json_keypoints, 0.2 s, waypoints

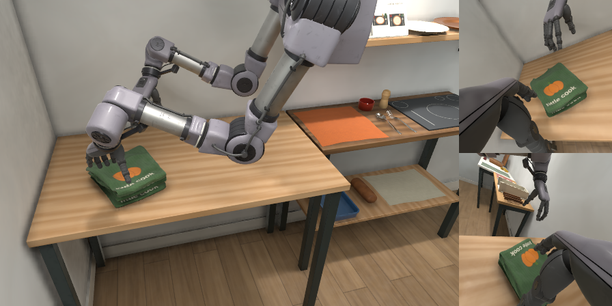R 493 -155 212, -9 10 -99, 42 90 5, 96, tips 15 -12 123, 26 103 125, 5 106 126, -16 107 122, -39 99 105. L 520 138 200, -10 -6 -99, -66 75 2, 96, tips 15 12 123, 26 -104 125, 5 -106 126, -16 -106 122, -40 -102 103. Base. Camera 195 895 756, 2 -84 -55, -100 -3 1
{"right": {"points": [504.3, -167.1, 330.9, 468.5, -207.3, 209.0, 517.6, -102.4, 215.1], "thumb": [15.1, -12.4, 122.9], "index": [25.7, 103.0, 125.2], "middle": [5.0, 106.4, 125.5], "ring": [-16.1, 106.6, 121.9], "little": [-39.0, 98.6, 105.0]}, "left": {"points": [531.9, 144.6, 319.2, 481.7, 181.6, 201.5, 558.0, 94.3, 198.6], "thumb": [14.9, 12.4, 122.8], "index": [25.7, -103.8, 125.0], "middle": [5.0, -106.0, 125.5], "ring": [-16.1, -106.2, 122.0], "little": [-39.8, -102.1, 102.8]}, "base": [0.0, 0.0, 0.000]}

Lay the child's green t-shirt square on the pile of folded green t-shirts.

{"right": {"points": [511.8, -187.1, 337.2, 471.4, -226.4, 216.5, 533.2, -128.4, 219.5], "thumb": [15.3, -12.0, 122.6], "index": [26.0, 105.6, 124.3], "middle": [5.0, 106.6, 125.5], "ring": [-15.8, 106.6, 121.9], "little": [-39.5, 101.8, 102.8]}, "left": {"points": [526.1, 158.4, 328.8, 476.4, 194.6, 210.5, 555.0, 109.3, 208.3], "thumb": [15.1, 12.0, 123.1], "index": [26.1, -104.9, 124.8], "ring": [-16.0, -105.8, 122.0], "little": [-39.7, -101.9, 102.8]}, "base": [0.0, 0.1, 0.000]}
